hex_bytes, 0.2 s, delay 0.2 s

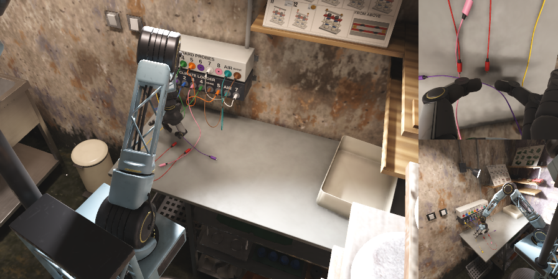R -191 1158 1172, 1 100 7, -78 -4 62, 24, tips 0 -25 158, 30 125 157, 0 22 160, -30 123 159. Base. Camera 1239, -1 72 70, 100 2 0

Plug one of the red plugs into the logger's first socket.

8227F393E80381A7FBD87800800800800800800800800800800800800800800800
